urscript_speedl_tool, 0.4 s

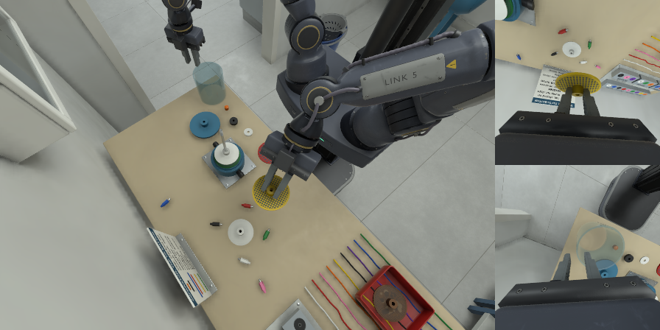R -207 594 652, 0 100 0, 92 0 -39, 26. L 41 509 158, -37 77 -53, 82 0 -57, 21. Base. Camera 746, -3 92 39, 100 3 0

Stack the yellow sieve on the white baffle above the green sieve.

speedl(in_tool([0.000, 0.000, 0.000, 0.00, 0.00, 0.00]), a=5) # right
rq_move(194) # right
speedl(in_tool([0.018, -0.221, -0.091, 0.28, 0.00, 0.34]), a=5) # left
rq_move(255) # left
set_base([0.000, 0.000, 0.000])
